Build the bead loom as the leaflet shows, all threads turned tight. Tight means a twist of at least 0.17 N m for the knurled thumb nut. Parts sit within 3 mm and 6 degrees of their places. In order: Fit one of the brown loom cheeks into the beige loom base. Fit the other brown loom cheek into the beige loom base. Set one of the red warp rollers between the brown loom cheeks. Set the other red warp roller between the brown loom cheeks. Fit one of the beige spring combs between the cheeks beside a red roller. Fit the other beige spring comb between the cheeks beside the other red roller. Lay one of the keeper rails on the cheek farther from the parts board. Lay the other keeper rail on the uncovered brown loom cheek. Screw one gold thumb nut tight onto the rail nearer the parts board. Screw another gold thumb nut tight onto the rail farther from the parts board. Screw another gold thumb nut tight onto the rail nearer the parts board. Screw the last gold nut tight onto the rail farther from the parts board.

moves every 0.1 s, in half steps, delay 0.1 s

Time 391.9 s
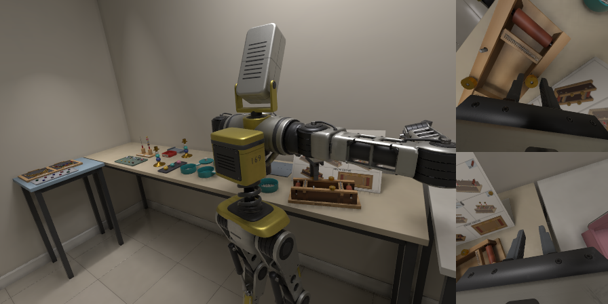C518 R661596455545570555578500437029e600554362 L588628510500600500474500597033e537558560

L500500500500380500500
L500500500500380500500e498504502
L500500500500380500500
L500500500500380500500
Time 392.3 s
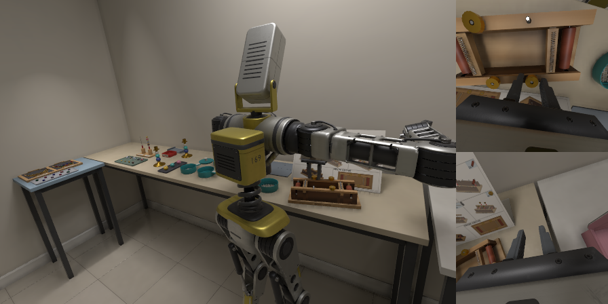C518 R661596455545570555578500437029e600554362 L588628510500600500409500540033e537560560

L500500500500384500500e498506502
L500500500500408500500
L500500500500436500481
L500500500500466500500
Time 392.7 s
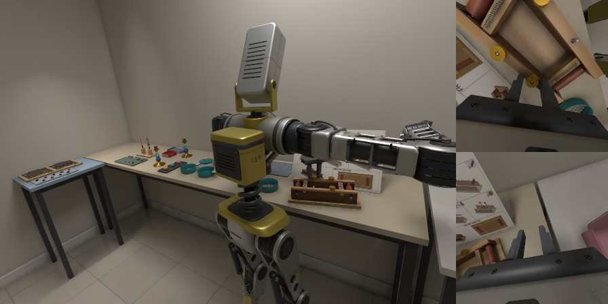C518 R661596455545570555578500437029e600554362 L588628510500600500403500477031e537561560

hold
hold
L500500500500508500500
L500500500500548500500
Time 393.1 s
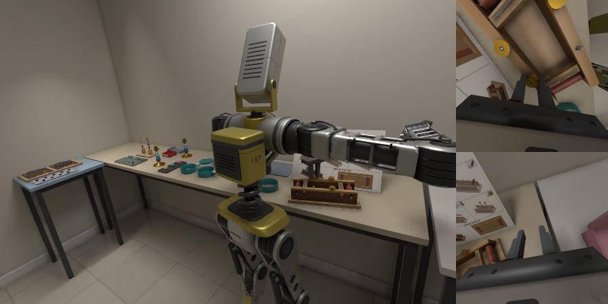C518 R661596455545570555578500437029e600554362 L588628510500600500405500469022e537562560

L500500500500590500500e500490502
L500500500500610500500
L500500500500614500500
L500500500500616500500e500488502
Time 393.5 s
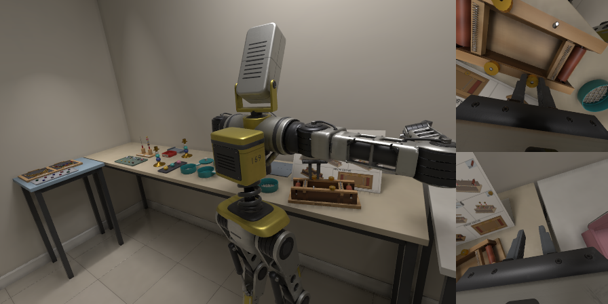C518 R661596455545570555578500437029e600554362 L588628510500600500410500543022e537560560

L500500500500616500500
L500500500500616500500
L500500500500614500500
L500500500500614500500e502492498
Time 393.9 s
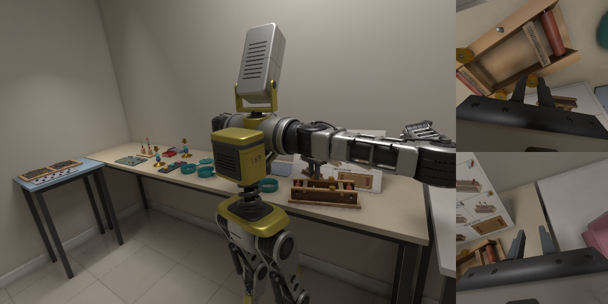C518 R661596455545570555578500437029e600554362 L588628510500600500474500597022e537559560

L500500500500616500500
L500500500500616500500
L500500500500614500500e500496500
L500500500500614500500
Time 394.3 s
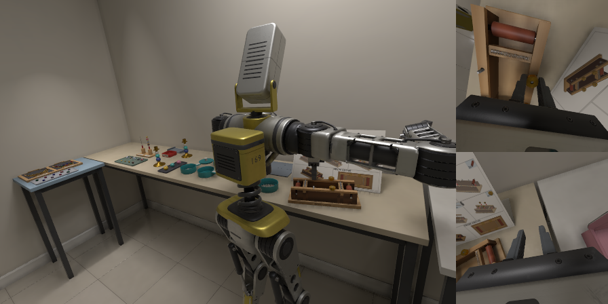C518 R661596455545570555578500437029e600554362 L588628510500600500556500583022e538558560

L500500500500616500500
L500500500500616500500e502492498
L500500500500614500500
L500500500500614500500
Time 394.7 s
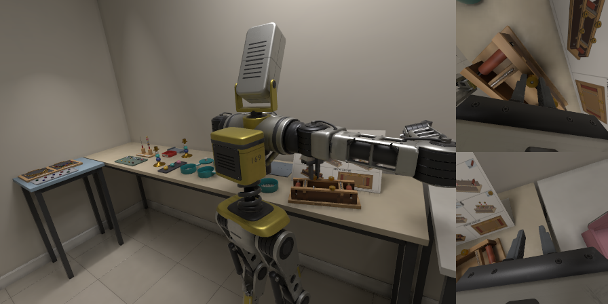C518 R661596455545570555578500437029e600554362 L588628510500600499599500512022e538557560

L500500500500616498500e500496500
L500500500500616498500
L500500500500616500500
L500500500500614500500e502494498
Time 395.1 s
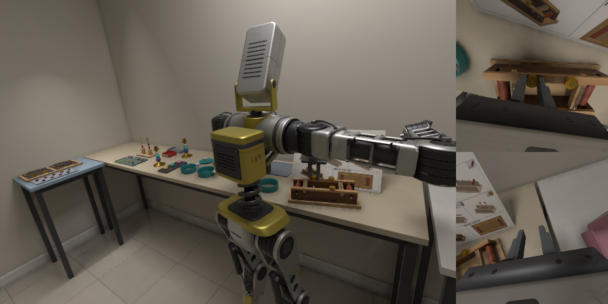C518 R661596455545570555578500437029e600554362 L588628510500600500580500441022e538556559

L500500500500614500500
L500500500500616500500
L500500500500616500500
L500500500500614500500e500494500
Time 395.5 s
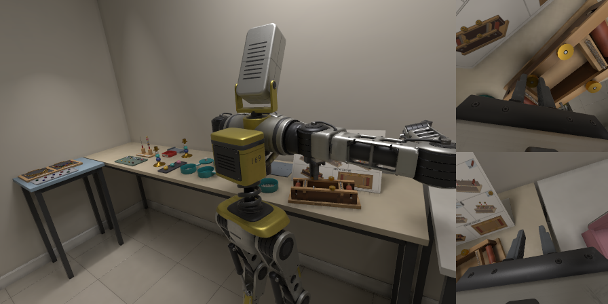C518 R661596455545570555578500437029e600554362 L587628510499600500497500400022e538556559

L500500500500606500500
L500500500500568500500
L500500500500526500500
hold
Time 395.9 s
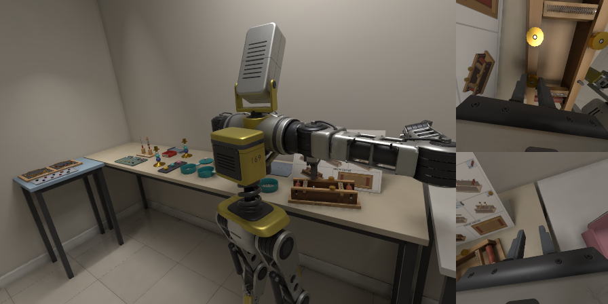C518 R661596455545570555578500437029e600554362 L587628510499600500448500415022e538555559

hold
L500500500500450500511
L500500500500400500500e500500500
L500500500500380500500
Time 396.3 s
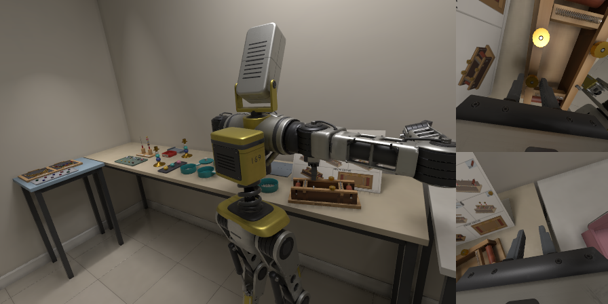C518 R661596455545570555578500437029e600554362 L587628510499600500470500404033e538556559

L500500500500380500500e500502500
L500500500500380500500
L500500500500380500500e500502500
L500500500500380500500
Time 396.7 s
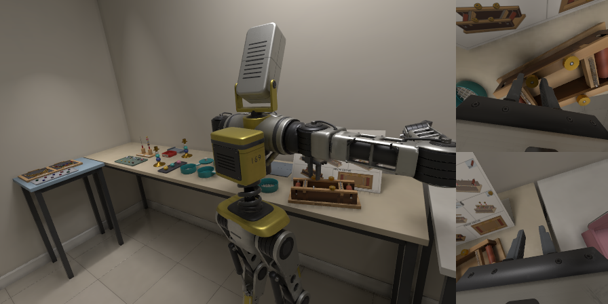C518 R661596455545570555578500437029e600554362 L588628510500600500565500424033e538556559

L500500500500380500500e500502500
L500500500500380500500
L500500500500380500500e500502500
L500500500498380500500
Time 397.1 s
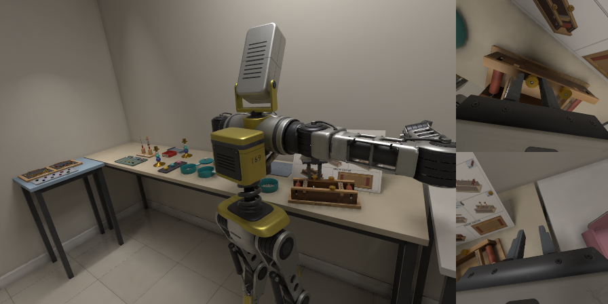C518 R661596455545570555578500437029e600554362 L588628510500600500600500503033e538557560

L500500500498380500500e500502500
L500500500500380502500
L500500500500380502500
L500500500500380500500e500502500
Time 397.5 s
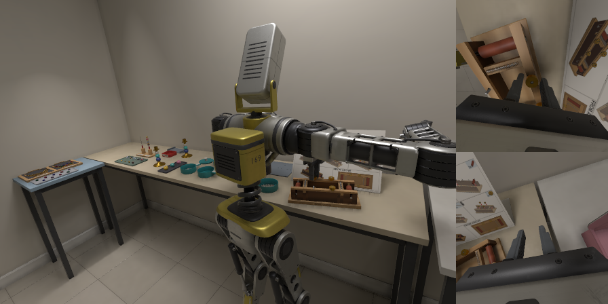C518 R661596455545570555578500437029e600554362 L588628510500600499560500580033e538558560

L500500500500380500500
L500500500500380500500
L500500500500380500500e500504500
L500500500500380500500
